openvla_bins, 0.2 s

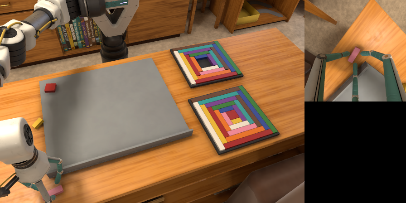R -304 259 735, -4 63 78, -49 -69 54, 40, tips 0 -26 200, 23 13 199, -23 13 199. Base. Camera 776, 4 -63 -78

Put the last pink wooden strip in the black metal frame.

128 132 133 128 128 128 58 128 128 128 128 128 128 128 128 128 128 128 128
